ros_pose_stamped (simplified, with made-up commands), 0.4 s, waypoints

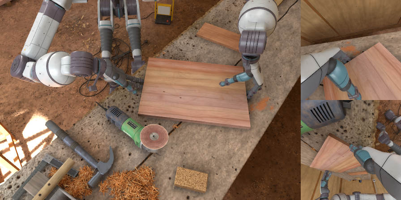R 624 116 131, 3 99 12, -36 12 -92, 36, tips 73 128 92, 37 178 118, 6 190 124. L 671 515 47, -12 -38 -92, -19 -90 40, 119, tips 21 14 152, 30 -130 154, 6 -131 154. Camera 1290 72 865, -58 6 -81, 9 100 1
right_pose: {position: {x: 0.6245, y: 0.1163, z: 0.1309}, orientation: {x: -0.651, y: 0.134, z: 0.128, w: 0.736}}
right_gripper: {position: 0.0358}
right_thumb: {thumb_x: 0.0726, thumb_y: 0.1280, thumb_z: 0.0919}
right_index: {index_x: 0.0367, index_y: 0.1780, index_z: 0.1180}
right_middle: {middle_x: 0.0057, middle_y: 0.1904, middle_z: 0.1242}
left_pose: {position: {x: 0.6707, y: 0.5149, z: 0.0475}, orientation: {x: 0.974, y: -0.104, z: -0.040, w: 0.199}}
left_gripper: {position: 0.1190}
left_thumb: {thumb_x: 0.0211, thumb_y: 0.0140, thumb_z: 0.1517}
left_index: {index_x: 0.0301, index_y: -0.1297, index_z: 0.1536}
left_middle: {middle_x: 0.0058, middle_y: -0.1309, middle_z: 0.1542}

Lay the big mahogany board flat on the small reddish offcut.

right_pose: {position: {x: 0.6308, y: 0.1455, z: 0.1293}, orientation: {x: -0.649, y: 0.135, z: 0.127, w: 0.738}}
right_gripper: {position: 0.0240}
right_thumb: {thumb_x: 0.0719, thumb_y: 0.1282, thumb_z: 0.0919}
right_index: {index_x: 0.0377, index_y: 0.1770, index_z: 0.1200}
right_middle: {middle_x: 0.0063, middle_y: 0.1894, middle_z: 0.1253}
left_pose: {position: {x: 0.6673, y: 0.4997, z: 0.0426}, orientation: {x: 0.972, y: -0.104, z: -0.041, w: 0.205}}
left_gripper: {position: 0.1158}
left_thumb: {thumb_x: 0.0210, thumb_y: 0.0141, thumb_z: 0.1520}
left_index: {index_x: 0.0302, index_y: -0.1296, index_z: 0.1536}
left_middle: {middle_x: 0.0059, middle_y: -0.1295, middle_z: 0.1543}
